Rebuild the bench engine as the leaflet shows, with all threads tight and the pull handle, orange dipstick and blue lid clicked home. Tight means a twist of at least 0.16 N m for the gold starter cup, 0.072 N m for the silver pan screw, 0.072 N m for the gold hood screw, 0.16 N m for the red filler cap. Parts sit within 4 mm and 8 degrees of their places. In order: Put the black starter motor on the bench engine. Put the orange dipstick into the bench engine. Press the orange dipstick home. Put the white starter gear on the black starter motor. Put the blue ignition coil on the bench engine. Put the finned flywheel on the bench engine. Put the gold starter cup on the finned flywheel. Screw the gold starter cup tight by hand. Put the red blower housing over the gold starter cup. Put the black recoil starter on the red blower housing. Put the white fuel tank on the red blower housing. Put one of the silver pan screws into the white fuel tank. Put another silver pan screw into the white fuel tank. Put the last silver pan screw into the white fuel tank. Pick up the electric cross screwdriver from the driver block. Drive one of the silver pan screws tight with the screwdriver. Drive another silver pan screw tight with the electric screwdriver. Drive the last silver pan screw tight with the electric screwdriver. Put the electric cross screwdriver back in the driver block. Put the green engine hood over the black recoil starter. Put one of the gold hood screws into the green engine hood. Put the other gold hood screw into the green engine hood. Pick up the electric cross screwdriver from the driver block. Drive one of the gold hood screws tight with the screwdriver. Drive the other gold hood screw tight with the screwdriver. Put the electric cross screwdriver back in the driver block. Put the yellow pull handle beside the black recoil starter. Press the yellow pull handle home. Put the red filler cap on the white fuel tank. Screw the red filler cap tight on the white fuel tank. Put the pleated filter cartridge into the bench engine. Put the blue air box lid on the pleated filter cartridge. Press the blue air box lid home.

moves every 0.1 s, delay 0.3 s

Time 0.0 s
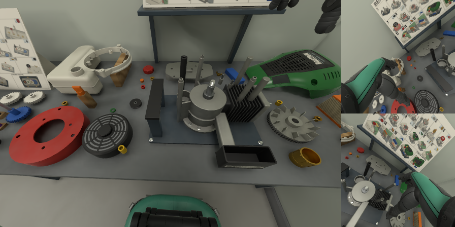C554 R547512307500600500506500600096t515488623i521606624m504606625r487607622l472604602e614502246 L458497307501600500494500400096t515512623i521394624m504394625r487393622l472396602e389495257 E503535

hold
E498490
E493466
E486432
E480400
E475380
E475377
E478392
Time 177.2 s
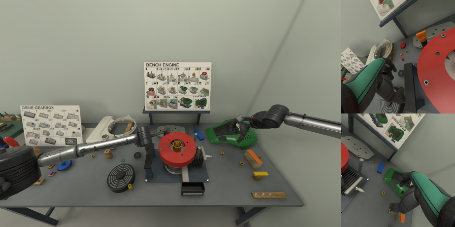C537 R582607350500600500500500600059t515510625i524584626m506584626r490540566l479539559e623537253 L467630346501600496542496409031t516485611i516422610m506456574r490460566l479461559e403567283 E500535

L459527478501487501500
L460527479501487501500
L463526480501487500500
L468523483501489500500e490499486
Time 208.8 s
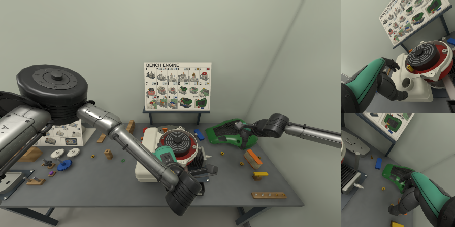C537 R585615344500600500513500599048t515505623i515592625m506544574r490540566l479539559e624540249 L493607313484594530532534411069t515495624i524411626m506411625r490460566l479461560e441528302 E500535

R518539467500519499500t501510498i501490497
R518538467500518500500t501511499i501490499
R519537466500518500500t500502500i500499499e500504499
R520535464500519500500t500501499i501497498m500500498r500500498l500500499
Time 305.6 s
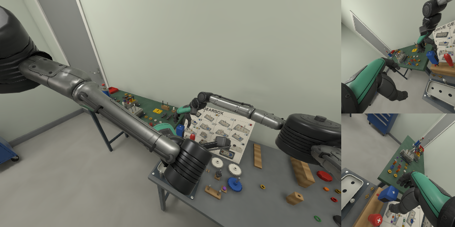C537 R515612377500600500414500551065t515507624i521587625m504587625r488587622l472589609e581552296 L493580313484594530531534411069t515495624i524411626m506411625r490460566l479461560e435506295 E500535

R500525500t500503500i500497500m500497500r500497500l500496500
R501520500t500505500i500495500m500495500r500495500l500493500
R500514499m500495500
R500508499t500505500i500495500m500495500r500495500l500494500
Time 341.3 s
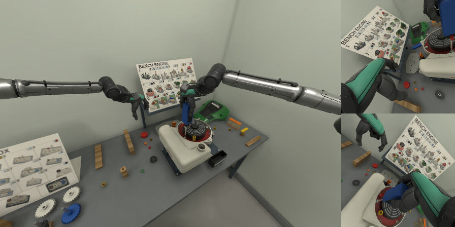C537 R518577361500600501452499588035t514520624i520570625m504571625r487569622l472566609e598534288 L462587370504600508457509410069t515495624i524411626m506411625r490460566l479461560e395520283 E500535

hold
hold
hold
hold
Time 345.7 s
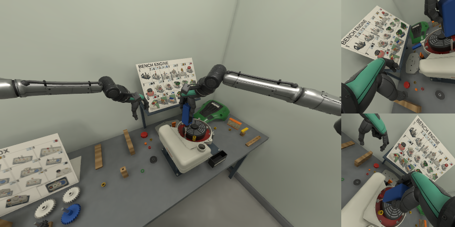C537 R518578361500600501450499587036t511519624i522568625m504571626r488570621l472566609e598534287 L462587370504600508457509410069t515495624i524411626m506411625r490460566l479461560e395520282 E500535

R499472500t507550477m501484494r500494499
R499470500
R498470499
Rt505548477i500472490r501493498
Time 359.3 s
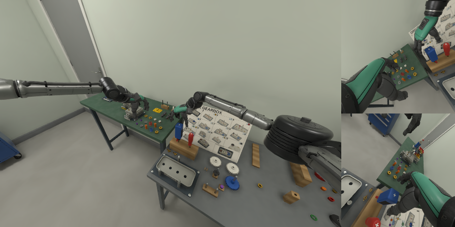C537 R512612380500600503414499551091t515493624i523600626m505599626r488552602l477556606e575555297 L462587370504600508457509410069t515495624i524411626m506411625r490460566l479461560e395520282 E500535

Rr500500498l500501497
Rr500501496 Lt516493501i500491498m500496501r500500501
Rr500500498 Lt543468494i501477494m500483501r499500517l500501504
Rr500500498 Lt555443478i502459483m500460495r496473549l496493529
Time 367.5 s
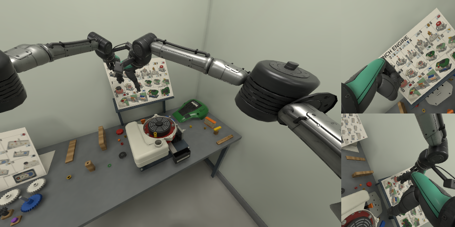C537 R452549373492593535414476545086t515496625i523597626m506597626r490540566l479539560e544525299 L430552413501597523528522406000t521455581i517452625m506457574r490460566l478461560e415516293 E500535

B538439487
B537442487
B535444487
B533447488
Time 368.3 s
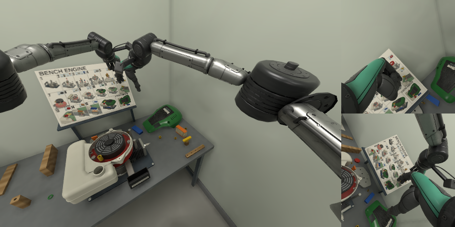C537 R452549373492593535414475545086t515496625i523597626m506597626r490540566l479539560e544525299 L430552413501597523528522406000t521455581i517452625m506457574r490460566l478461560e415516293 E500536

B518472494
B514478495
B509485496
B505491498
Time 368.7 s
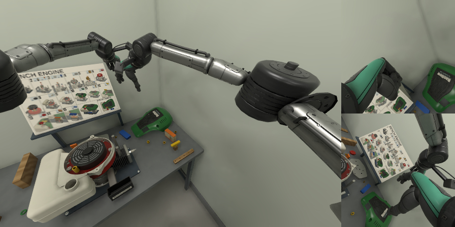C537 R452549373492593535414475545086t515496625i523597626m506597626r490540566l479539560e545525300 L430552413501597523528522406000t521455581i517452625m506457574r490460566l478461560e416516294 E500536

B503497499
B506502500
B512506500
B519509500
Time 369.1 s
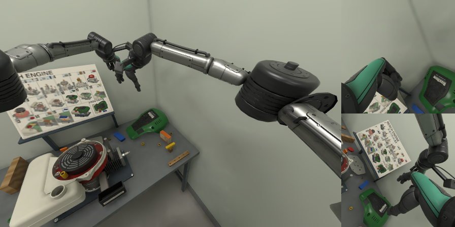C537 R452549373491593535414475545086t515496625i523597626m506597626r490540566l479539560e547525300 L430552413501597523528522406000t521455581i517452625m506457574r490460566l478461560e418516295 E500536

B525511500
B530513500
B533514501
B533515501
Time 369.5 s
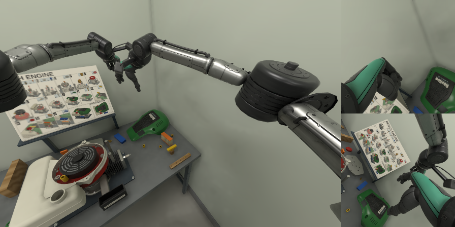C537 R452549373492593536414475545086t515496625i523597626m506597626r490540566l479539560e548525301 L430551413501597523528522406000t521455581i517452625m506457574r490460566l478461560e419516295 E500535

B533515500
B531514500
B528512500
B523510500
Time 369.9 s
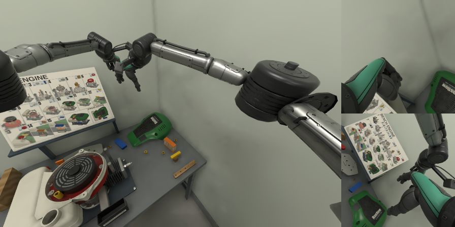C537 R452550373492593535414476545086t515496625i523597626m506597626r490540566l479539560e548525299 L430552413501597523528522406000t521455581i517452625m506457574r490460566l478461560e419516293 E500536

B517508500
B510505500
hold
hold
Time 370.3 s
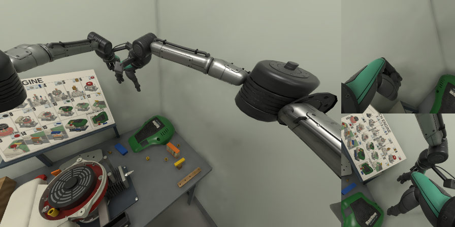C537 R452550372492593535414476545086t515496625i523597626m506597626r490540566l479539560e548525300 L430552413501597523528521406000t521455581i517452625m506457574r490460566l478461560e419516295 E500536

B496499500
B491497500
B492497500
hold
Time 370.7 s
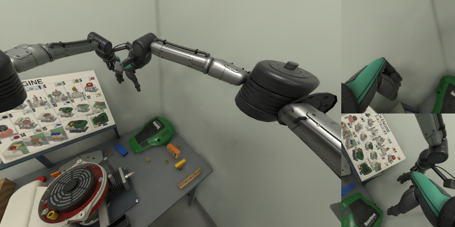C537 R452549373492593535414476545086t515496625i523597626m506597626r490540566l479539560e547525301 L430551413501597523528522406000t521455581i517452625m506457574r490460566l478461560e418516296 E500536

hold
hold
hold
hold
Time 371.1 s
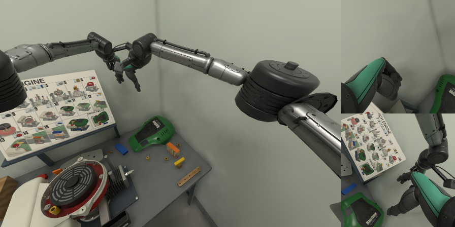C537 R452549373492593535414475545086t515496625i523597626m506597626r490540566l479539560e547525302 L430551413501597523528522406000t521455581i517452625m506457574r490460566l478461560e418516297 E500535

hold
hold
hold
hold
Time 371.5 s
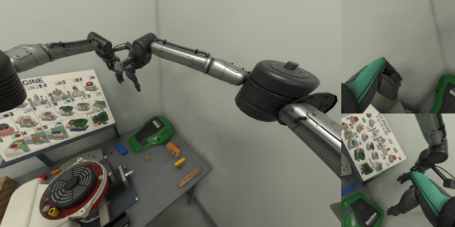C537 R452550373492593535414476545086t515496625i523597626m506597626r490540566l479539560e548525300 L430552413501597523528521406000t521455581i517452625m506457574r490460566l478461560e419516295 E500536

hold
hold
hold
hold
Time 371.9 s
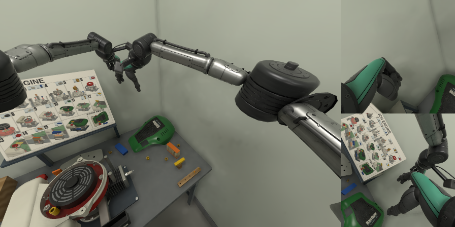C537 R452549373492593535414476545086t515496625i523597626m506597626r490540566l479539560e547525301 L430551413501597523528522406000t521455581i517452625m506457574r490460566l478461560e418516295 E500535

hold
hold
B498499500
B496498500
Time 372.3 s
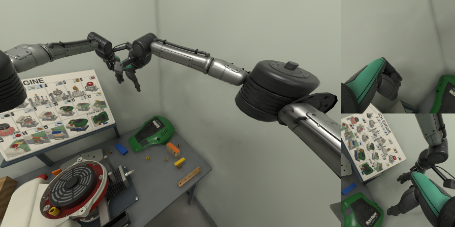C537 R452549373492593535414476545086t515496625i523597626m506597626r490540566l479539560e547525301 L430551413501597523528522406000t521455581i517452625m506457574r490460566l478461560e418516295 E500535

B495498500
B496498500
B502498501
B503489503
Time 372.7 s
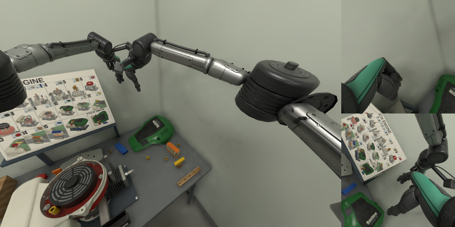C537 R452550373492593535414476545086t515496625i523597626m506597626r490540566l479539560e548525300 L430552413501597523528521406000t521455581i517452625m506457574r490460566l478461560e419516295 E500536

B502477505
B500472505
B500477504
hold
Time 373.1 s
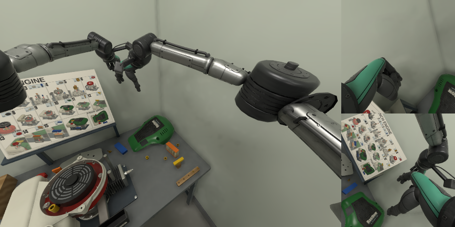C537 R452550373492593535414476545086t515496625i523597626m506597626r490540566l479539560e548525301 L430552413502597523528521406000t521455581i517452625m506457574r490460566l478461560e419516296 E500535

hold
hold
hold
hold
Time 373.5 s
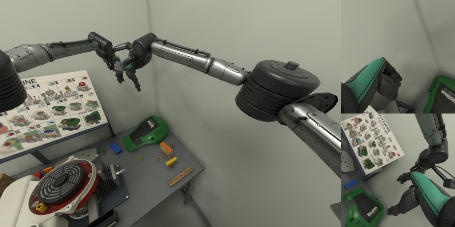C537 R452549373491593535414475545086t515496625i523597626m506597626r490540566l479539560e544525301 L430550413500597523527522406000t521455581i517452625m506457574r490460566l478461560e415516296 E500536

hold
hold
hold
hold
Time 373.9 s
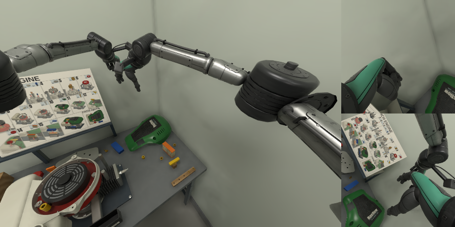C537 R452550372492593535414476545086t515496625i523597626m506597626r490540566l479539560e549525301 L430552413502597523528521406000t521455581i517452625m506457574r490460566l478461560e421516295 E500535

hold
hold
R501501500 L502501500
R503504500e499514502 L504505500e497512502
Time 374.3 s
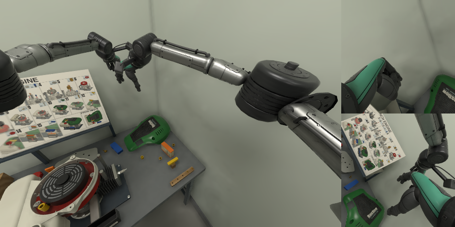C537 R452549373492593535414475545086t515496625i523597626m506597626r490540566l479539560e547525301 L430551413501597523528522406000t521455581i517452625m506457574r490460566l478461560e418516296 E500535

R502510500e499525503 L502510500e495522503
R500518500e498531504 L499517500e494529503
R498522501e499534504 L498521501e493532503
R498525501e499536504 L499526501e493534503
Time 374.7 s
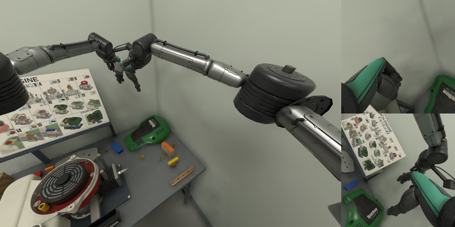C537 R452550373492593535414475545086t515496625i523597626m506597626r490540566l479539560e547526301 L430552413501597523528522406000t521455581i517452625m506457574r490460566l478461560e418517296 E500536

R499527500e499537505 L500528500500500500500e492535503
R501527499e500536505 L501528499e493535503
R501521499e500530504 L501521500e494530504
R500515500500500500500e500522504 L500515500e496523503
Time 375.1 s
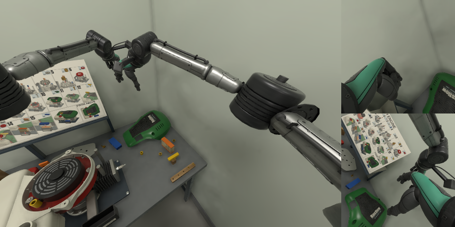C538 R452551371492593535414476545086t515496625i523597626m506597626r490540566l479539560e547530301 L430553411501597523528521406000t521455581i517452625m506457574r490460566l478461560e415520295 E500535

R500519500e499525504 L500519500e495525503
R500520499e500526505 L500520500e495525503
R500519500e500527505 L500520500e495526503
R500519500e500526505 L500519500e495526503
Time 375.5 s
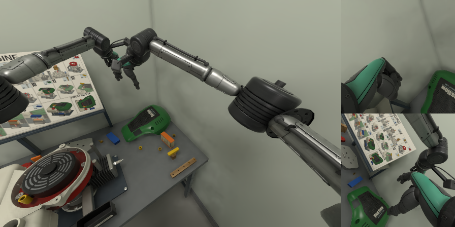C539 R452550368492593535414476545086t515496625i523597626m506597626r490540566l479539560e547534300 L430553409501597523528521406000t521455581i517452625m506457574r490460566l478461560e412524293 E500535

R500519500e500526505 L501519500e495526504
R500518500e500525506 L500518500e496526504
R500520500499500500500e500527506 L500520499e495528504
R500521500e500528506 L500521500e495529504
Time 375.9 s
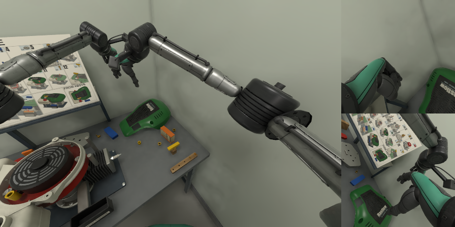C541 R452550365492593535414476545086t515496625i523597626m506597626r490540566l479539560e547536299 L430553406501597522528521406000t521455581i517452625m506457574r490460566l478461560e410526292 E500535

R500520500e500528506 L501521500499500500500e496529505
R500521500e500529506 L500521500e495530505
R500520499e500529507 L500520500500500500500e494530505
R500521499e500531507 L500521499e494533505
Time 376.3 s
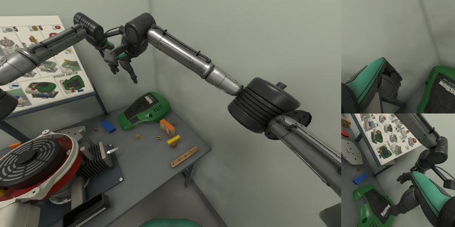C543 R452549362492594534414476545086t515496625i523597626m506597626r490540566l479539560e547538298 L430551402501597522528521406000t521455581i517452625m506457574r490460566l478461560e408528289 E500535

R500520500e499531507 L500520499e495533505
R500520499e498531507 L500520499e496533506
R500519499501500500500e498531507 L500517500e497533506
R500515499e497528507 L501514499e498532507
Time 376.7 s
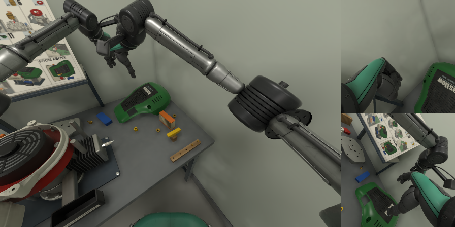C546 R452546357492594534414476545086t515496625i523597626m506597626r490540566l479539560e547539296 L430549397501598522528521406000t521455581i517452625m506457574r490460566l478461560e405529287 E500535

R500510499e496523507 L501509499501500500500e499528507
Re496515504 L500503499e501520505
R500499498 L500499498e502510503
hold
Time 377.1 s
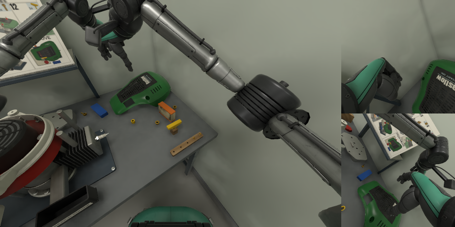C549 R452542351492593535414476545086t515496625i523597626m506597626r490540566l479539560e546541294 L430545392501598522528521406000t521455581i517452625m506457574r490460566l478461560e404532284 E500535

hold
L500502500
R500502501500500500500
Le498497499
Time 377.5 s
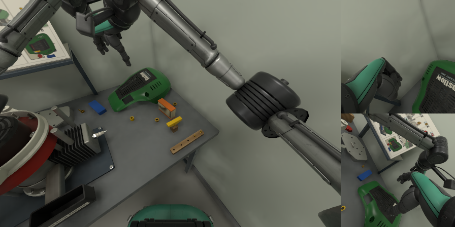C549 R452540350492593535414475545086t515496625i523597626m506597626r490540566l479539560e545541294 L430542390501597523528522406000t521455581i517452625m506457574r490460566l478461560e404535284 E500536

Le495488497
Le493481496
Le493478495
Le494479495
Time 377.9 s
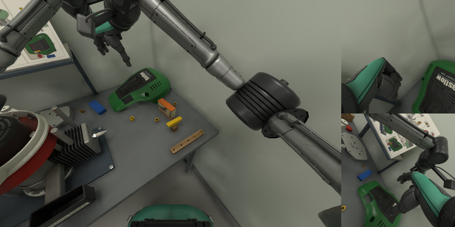C549 R452540350492593535414476545086t515496625i523597626m506597626r490540566l479539560e545542294 L430542390501597523528522406000t521455581i517452625m506457574r490460566l478461560e404535284 E500535

L500501500e495478494
Le497479495
Le499477495
Le500478495
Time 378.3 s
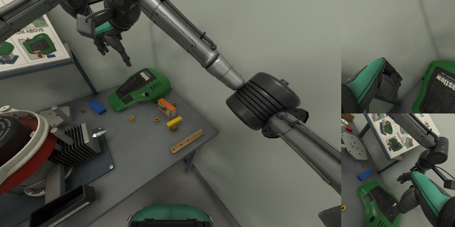C549 R452540350492593535414476545086t515496625i523597626m506597626r490540566l479539560e545542294 L430542390501597523528522406000t521455581i517452625m506457574r490460566l478461560e401526282 E500535

Le501478495
R500501500e499501500 Le503479496
Re499501499 Le505477495
Le506479496
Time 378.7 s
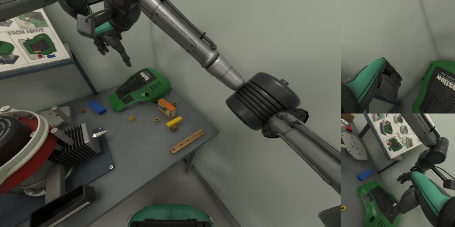C549 R452540350492593535414475545086t515496625i523597626m506597626r490540566l479539560e545542294 L430542390501597523528522406000t521455581i517452625m506457574r490460566l478461560e400517279 E500535

Le508478496
L500501500e510478497
Le511478496
hold
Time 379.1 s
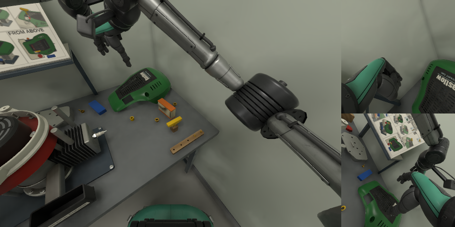C549 R452540350492593535414476545086t515496625i523597626m506597626r490540566l479539560e545542294 L430542390501597523528522406000t521455581i517452625m506457574r490460566l478461560e402508277 E500535

L500499499e504493499
hold
hold
hold
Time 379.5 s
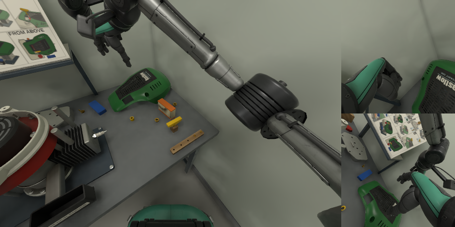C549 R452540350492593535414475545086t515496625i523597626m506597626r490540566l479539560e544542294 L430542390501597523528522407000t521455581i517452625m506457574r490460566l478461560e405500276 E500535

R501508504e504499501 L501508504500500499500
R501517508500501500500e508499501 L502516508501501499500e498516508
R501524513e506504501 L503524512502501498500e496525511
R501527515500501500500e503510499 L503528515503501498500e499524511
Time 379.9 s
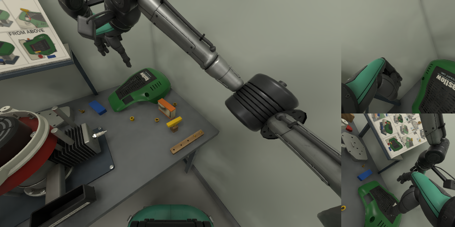C549 R452541350492593535414475545086t515496625i523597626m506597626r490540566l479539560e545542294 L430543391501597523528522407000t521455581i517452625m506457574r490460566l478461560e406499276 E500536

R502530515 L503529515503501498500
R502528514500501500500 L504527515503501498500
R502529514 L504528514503501497500
R501529514501501500500 L504529514503501497500
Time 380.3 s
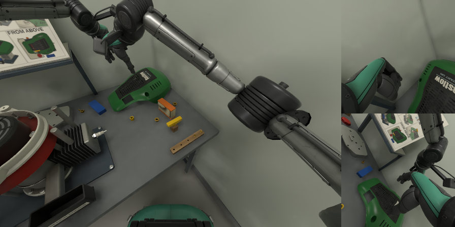C549 R452551355492593535415476546086t515496625i523597626m506597626r490540566l479539560e547544294 L431553396504597526527524407000t521455581i517452625m506457574r490460566l478461560e406507279 E500535

R501530515 L504529515502501498500
R501529515500501500500 L504529515502501498500
R501528515e497505498 L504529514503501498500e514518510
R501527514500501500500e500498500 L503527513503501498500e514517510
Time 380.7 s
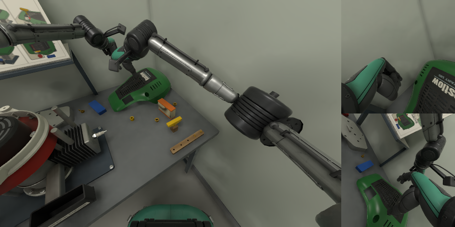C549 R453564362493593535415476547086t515496625i523597626m506597626r490540566l479539560e546549293 L433565402508595529527526407000t521455581i517452625m506457574r490460566l478461560e408514284 E500535

R501521510e501496501 L503521511502501498500
R501514507e501498500 L502514507
R501506503e500499500 L501506504502500499500
L500501501
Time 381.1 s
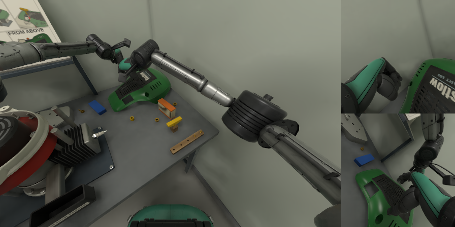C549 R454575368494593535416476548086t515496625i523597626m506597626r490540566l479539560e545551292 L434577409512594532526528408000t521455581i517452625m506457574r490460566l478461560e414522289 E500535

R500500500
R500500500
hold
hold
